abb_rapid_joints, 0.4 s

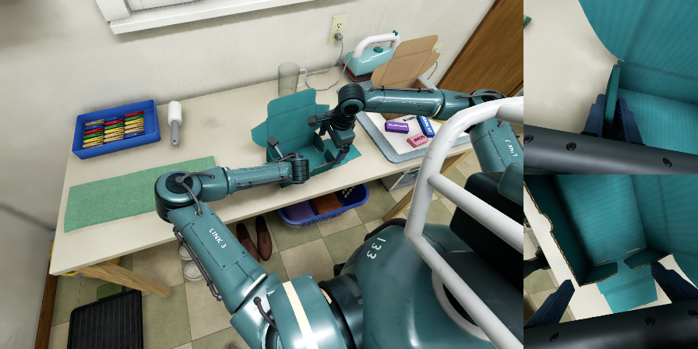R joints 94 30 -92 95 89 -87 -24, 492 -102 83, 9 0 -100, 100 -2 9, 110. L joints 95 27 -111 113 43 -76 103, 517 86 36, 67 6 -74, 8 -100 0, 17. Torso joints 360. Base. Camera 74 258 705, 52 -15 -84, -31 -95 -2
T_ROB_R: MoveAbsJ [94.0,29.8,-92.5,94.8,89.1,-86.9,-23.7], vmax, fine, tool0;
T_ROB_R: g_MoveTo 110.0;
T_ROB_L: MoveAbsJ [94.7,27.1,-111.5,112.5,42.5,-75.9,103.3], vmax, fine, tool0;
T_ROB_L: g_MoveTo 16.9;
Set_torso [359.5];
Set_base [0.0,0.0,0.0];

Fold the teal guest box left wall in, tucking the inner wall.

T_ROB_R: MoveAbsJ [92.2,29.4,-93.2,93.6,87.4,-85.2,-24.9], vmax, fine, tool0;
T_ROB_L: MoveAbsJ [94.7,27.1,-111.5,112.4,42.6,-75.8,103.2], vmax, fine, tool0;
T_ROB_L: g_MoveTo 15.7;
